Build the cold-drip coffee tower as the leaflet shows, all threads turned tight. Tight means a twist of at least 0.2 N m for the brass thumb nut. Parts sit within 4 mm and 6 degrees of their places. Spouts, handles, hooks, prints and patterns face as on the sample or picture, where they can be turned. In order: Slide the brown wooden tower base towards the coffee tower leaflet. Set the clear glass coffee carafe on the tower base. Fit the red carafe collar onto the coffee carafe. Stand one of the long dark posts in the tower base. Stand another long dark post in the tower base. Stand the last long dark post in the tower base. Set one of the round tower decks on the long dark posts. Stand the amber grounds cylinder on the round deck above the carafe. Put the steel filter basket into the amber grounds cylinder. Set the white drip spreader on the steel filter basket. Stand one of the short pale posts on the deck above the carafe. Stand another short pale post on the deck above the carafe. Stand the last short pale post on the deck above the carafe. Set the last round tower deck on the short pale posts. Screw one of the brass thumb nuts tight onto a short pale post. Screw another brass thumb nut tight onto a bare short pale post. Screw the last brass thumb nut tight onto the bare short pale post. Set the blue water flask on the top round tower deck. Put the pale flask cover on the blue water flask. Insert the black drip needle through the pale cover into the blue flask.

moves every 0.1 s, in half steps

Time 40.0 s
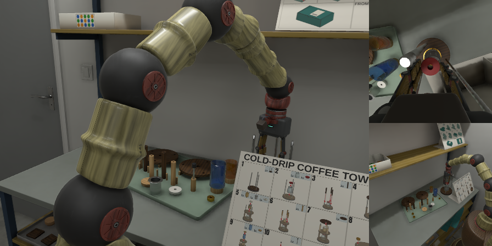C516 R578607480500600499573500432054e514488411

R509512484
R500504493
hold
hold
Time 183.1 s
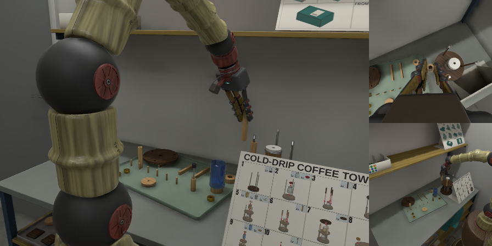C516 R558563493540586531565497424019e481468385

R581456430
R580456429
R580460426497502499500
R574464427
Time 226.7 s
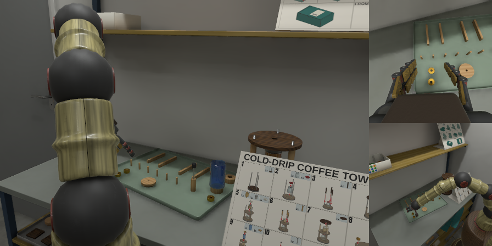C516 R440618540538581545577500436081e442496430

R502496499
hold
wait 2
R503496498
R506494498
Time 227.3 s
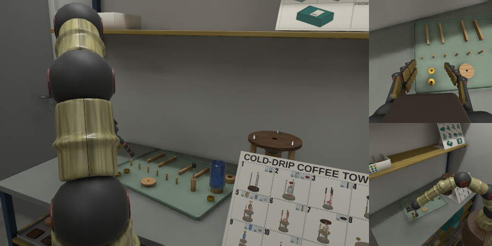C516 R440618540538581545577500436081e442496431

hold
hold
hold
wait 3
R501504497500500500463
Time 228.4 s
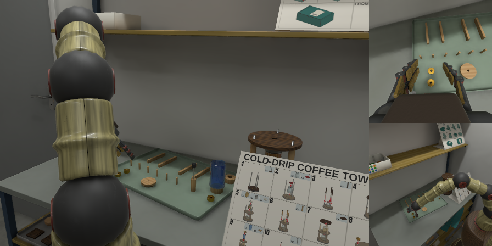C516 R441622541538581545577500436067e442497432

R502520496
R502520496
R502518496
R502518499
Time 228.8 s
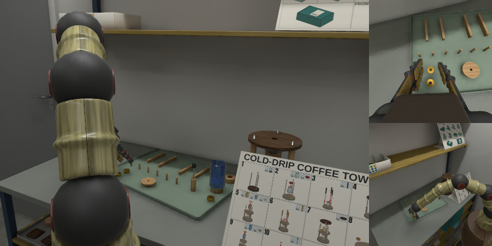C516 R441627540538581545577500436044e442500434

R502518499
R502518499
R502520499
R501522497
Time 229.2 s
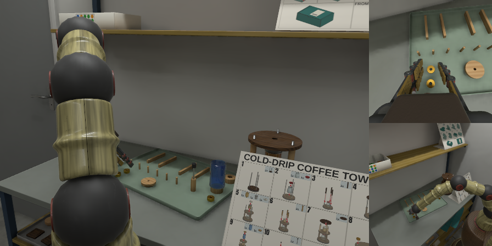C516 R441632541538581545577500436044e441503436

R502526496
R502522496
R503518498
Re492510520
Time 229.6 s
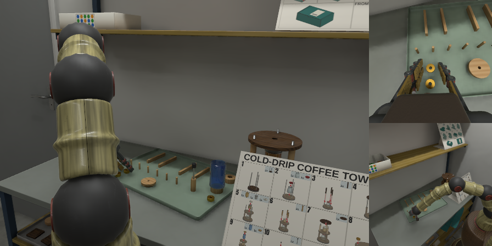C516 R441637540538581545577500436044e440506437

R501500497
R501496497
hold
R502496499500500500474
hold
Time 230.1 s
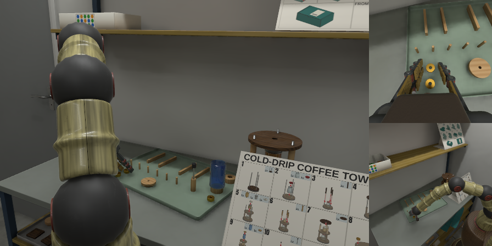C516 R441637540538581545577500436044e440506438

hold
R502496496
hold
hold
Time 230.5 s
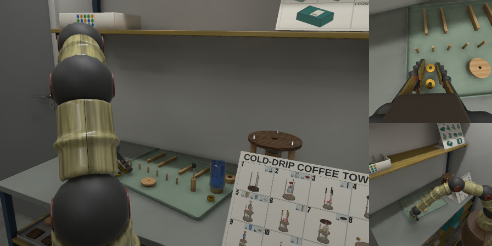C516 R441637540538581545577500436027e440506438

hold
hold
hold
hold
R501480497
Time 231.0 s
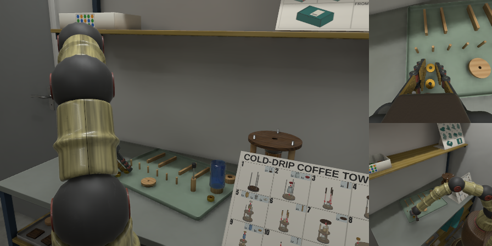C516 R441637540538581545577500436027e440506438

R503462498
R509432496
R523414491
R546402490
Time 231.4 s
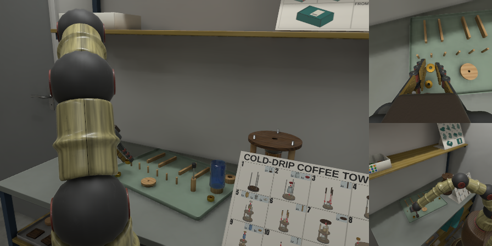C516 R444623540538581546577500436027e443499433

R567406488498498501500
R585418483497492502500
R593426480495484503500
R599436478493480505500
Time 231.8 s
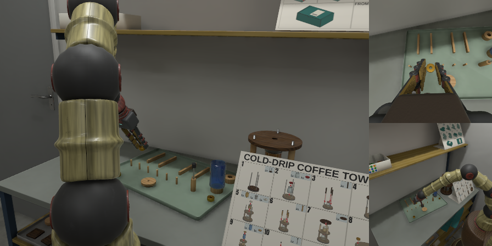C516 R462607537532583546582500443027e454486423

R601442477492478503500
R604448475492476503500
R603450473492474503500
R605450469492474503500
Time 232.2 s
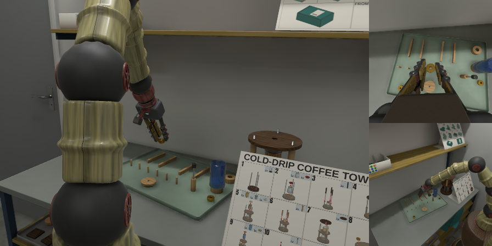C516 R483597532521586547591501458027e466477414

R604450468494474502500
R602450464496476501500
R599450461497476499500
R598450459497474499500
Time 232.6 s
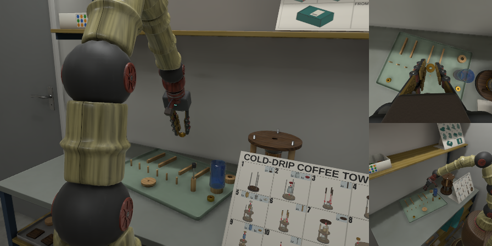C516 R504587525512587547597501474027e476471405

R600450458499474498500
R599452457499474498500
R599452454502474499500
R599452454503474498500
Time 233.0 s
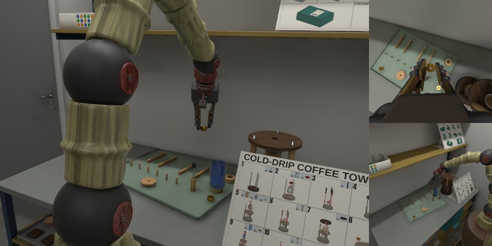C516 R525578516503587549600501493027e483468397

R599452454506474498500
R598456455506474498500
R599458454506476498500
R600462455506476498500
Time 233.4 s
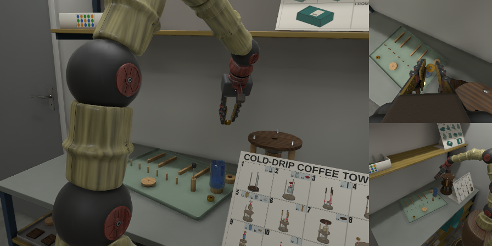C516 R546569507494585553599501511027e491468393

R602464457507476500500
R604468458507476500500
R605472459507480500500
R600476463504486499500
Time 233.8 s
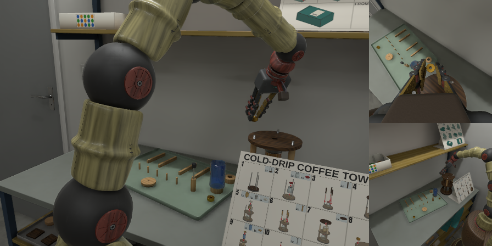C516 R569563499484582555596501527027e503472393

R593482466504492499500
R578490473502496499500
R561498480
R540502487
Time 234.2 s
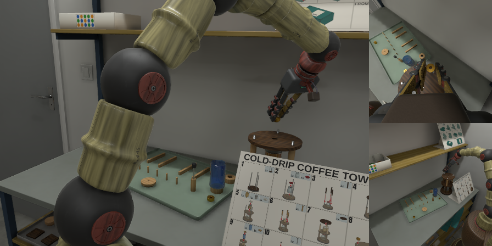C516 R585563494482581555596501530027e514477394

R520504491
hold
R498498497
hold
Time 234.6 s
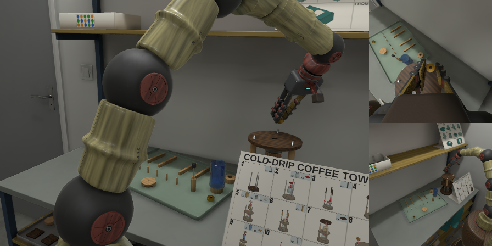C516 R586563493483581555596501529027e516478394

hold
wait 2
R496496498
R493498497
hold
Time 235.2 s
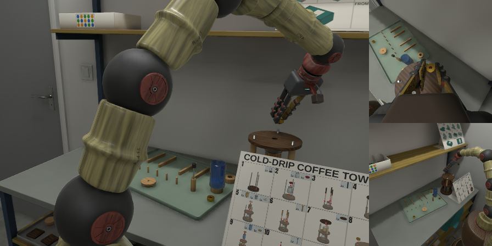C516 R586564493482581555596501529027e516478394

hold
hold
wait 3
R496506498
R496516501
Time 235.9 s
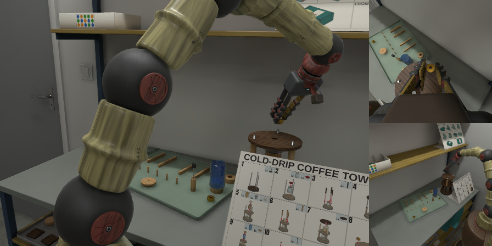C516 R586564493483581555596501529027e516478395

R496518501
R497514499
R496510498
R498510497
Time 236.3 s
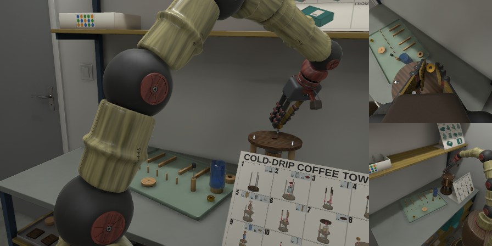C516 R586568494482581555596501529027e516479395

R498512497
R497514499
R499514498
R499512498
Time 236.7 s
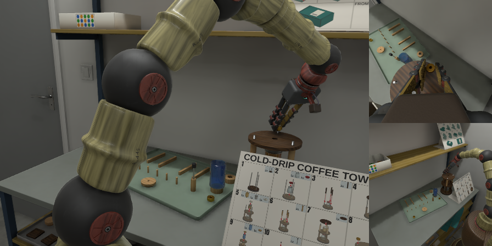C516 R586571494483581555596501529027e517479396

hold
hold
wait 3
R497496499502504499507
R497498499502508499500
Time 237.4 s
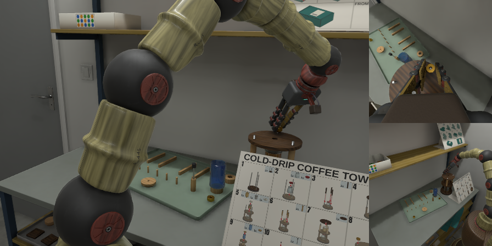C516 R586571494483581556596501528027e517479396

R497498499502514499500
R497498499500520500500
R497498499500530500500
R497498499500536500500
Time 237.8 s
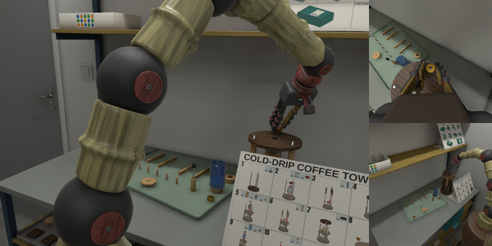C516 R586571493491581558599501514027e513477394

R497498499502538499500
R497500499502538499500
R497500499501538502500
R497500499501538502500
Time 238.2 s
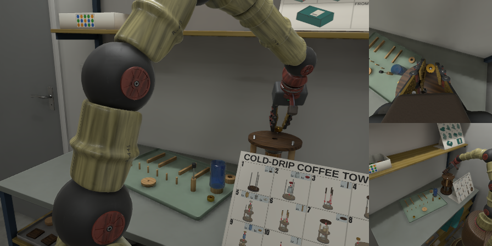C516 R585571494508581558599499487027e505473391

R497500499499538503500
R497502499500538500500
R497502499501538502500
R497500499501538502500
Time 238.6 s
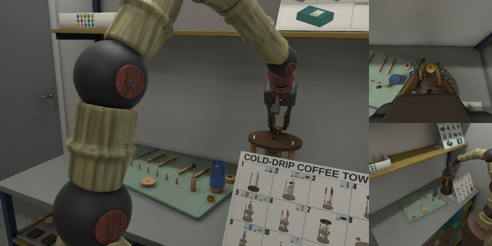C516 R585572494524581554592499460027e499470390

R498500497499538503500
R498500497501538502500
R498500497501538502500
R498500497501538502500
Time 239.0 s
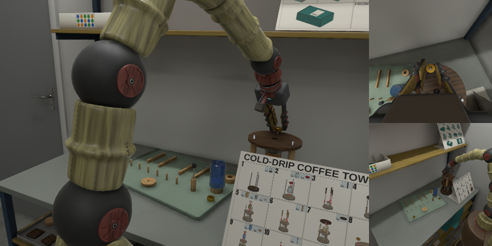C516 R585572494538581545577500436027e496469391

R498500497499538503500
R498500497499538503500
R498500497501538502500
R498500497501538502500
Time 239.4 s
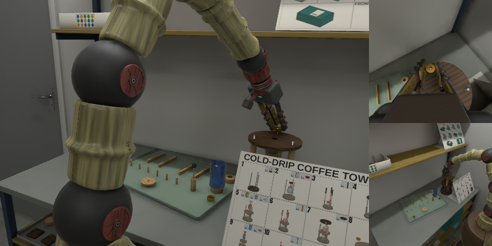C516 R585572494549581533557500418027e494469394

R498500497501538502500
R498500497500538500500
R498500497500538500500
R498498497501540502500
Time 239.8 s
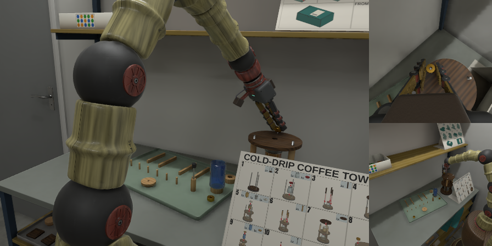C516 R585572494556580519533500405027e493472400

R498498497501540502500
R498498497501538502500
R498498497500532500500
R498498497500526500500
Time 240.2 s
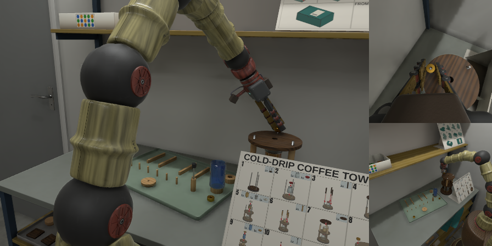C516 R585572495559581504507500400027e494475406

R498498497500520500500
R498498497501514502500
hold
hold
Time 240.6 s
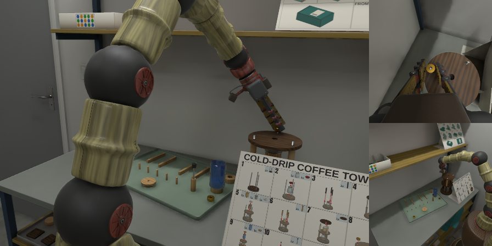C516 R585572495559581498496500400027e495477409

R498498497500500500513
R498498497500498500500
R498498497500492500500
R498498497500486500500
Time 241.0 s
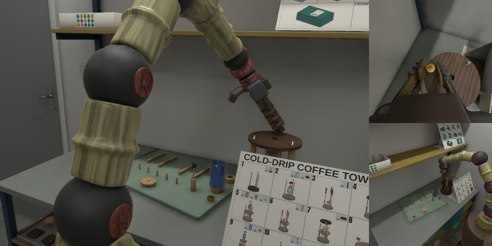C516 R585572495559581500500500400036e495476409

R498494497500474500500
R498494497500462500500
R498494497500448500500
R499494496500440500500
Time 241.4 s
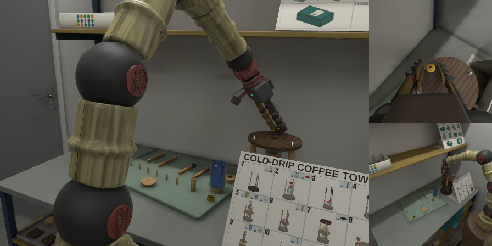C516 R584572495556581518530500405040e494473402

R498496497500438500500
R499496498500442500500
R499498498500448500500
R499496498500452500500
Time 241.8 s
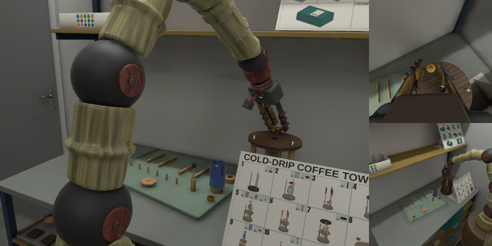C516 R584572494545581538565500424040e494469394

R499496498500456500500
R499494498500456500500
R498496497500456500500
R497496499502454499500
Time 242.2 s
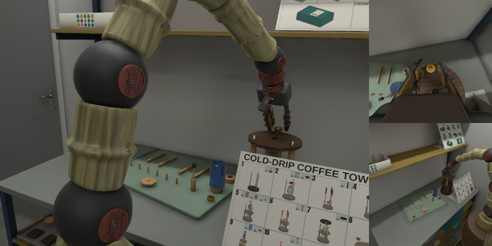C516 R585572494531581550585500447040e497469391

R497496499502450499500
R497494499501442497500
R497496499499434498500
R499496498500432500500
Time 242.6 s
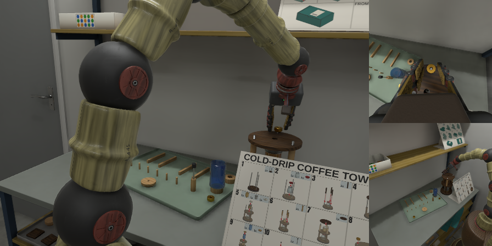C516 R585572494508581558599500486040e504472391

R502496499502432499500
R501496497502432499500
R499496498500434500500
R499496498500434500500
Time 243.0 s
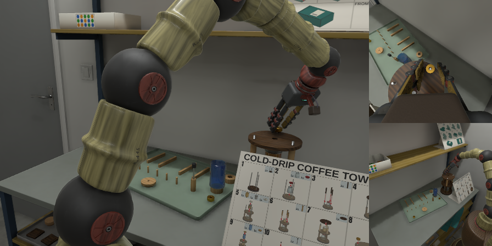C516 R586572494480581555594500534040e517479396

R499498498500438500500
R498500497500446500500
R498498497502460499500
R496498498502474499500
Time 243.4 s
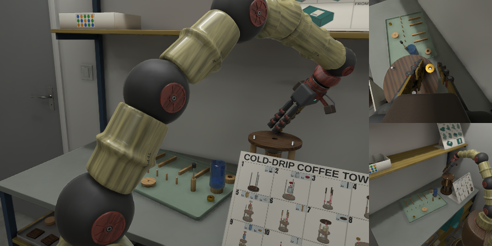C516 R586572494462581545577500564040e528488402

R495494496500486500500
R495496496
hold
hold
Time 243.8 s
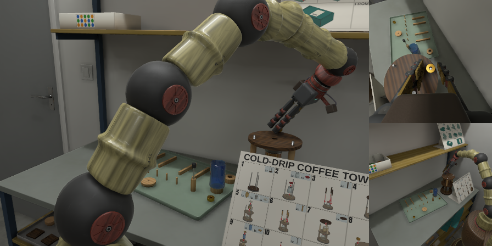C516 R586572494460581544574500567040e529490403

hold
R497498499502502499485
R497496499
R496496498500508500500
R498496497500514500500
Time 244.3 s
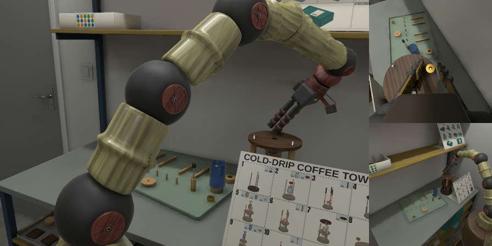C516 R586572494461581545576500565035e529489403

R498496497500522500500
R497494499500530500500
R497494499500536500495
R497494499500538500500
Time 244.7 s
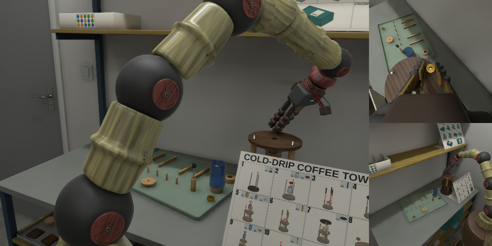C516 R586573494471581552587500549028e523484399

R497496499500540500500
R499496498500540500500
R499496498500538500500
R499496498500538500500
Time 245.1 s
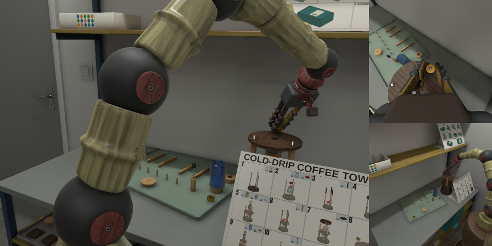C516 R586573494487581558598500522027e515478395

R499496498500540500500
R498496497500540500500
R498496497500538500500
R498496497498538501500
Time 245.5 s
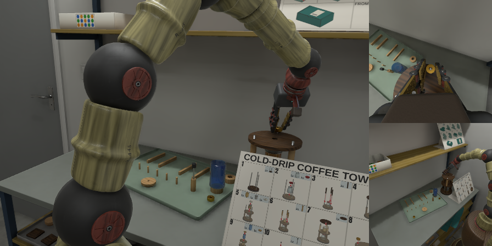C516 R585572494504581559600500493027e507474392

R498496497498540501500
R498498497501540502500
R498498497501538502500
R498498497501538502500
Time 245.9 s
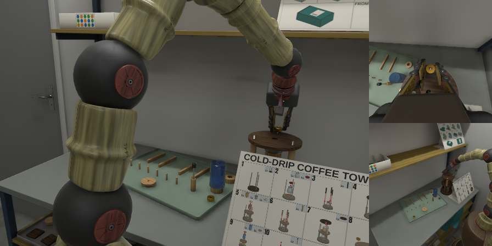C516 R585572494521581555594500465027e501471390

R498498497498540501500
R498498497500540500500
R498500497501540502500
R498500497501540502500
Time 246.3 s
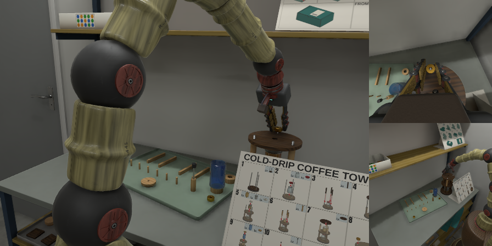C516 R585572494536581547580499440027e496469391

R498500497499540503500
R498500497499540503500
R498500497501540502500
R498498497501540502500
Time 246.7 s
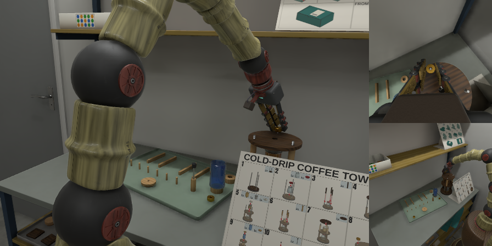C516 R585572494548581535560499420027e494470394

R498498497501540502500
R498498497501540502500
R498498497501540502500
R496498498501540502500
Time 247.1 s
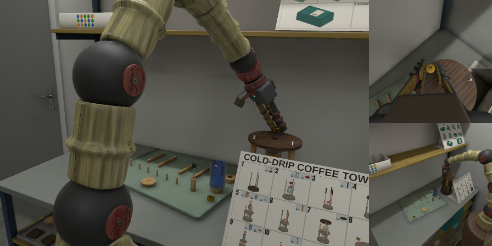C516 R585572495555581520535500406027e494472400

R496498498501540502500
R496498498503538501500
R495498496503534501500
R495496496501530502500
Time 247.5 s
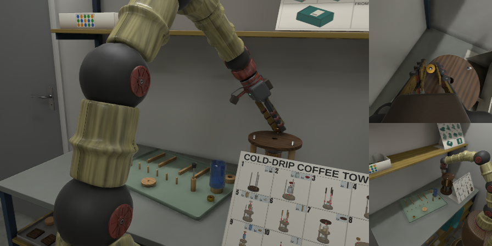C516 R585572495559581505508500400027e495475406

R496496498501522502500
R496496498500514500500
hold
hold
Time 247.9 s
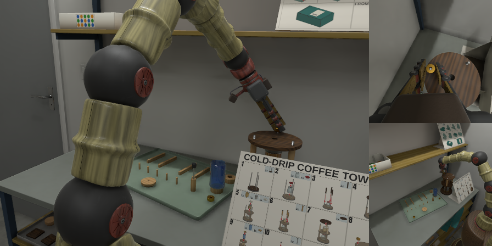C516 R585572495559581498497500400027e495477409

R495496496500500500513
R495496496500498500500
R495496496500492500500
R495496496500486500500
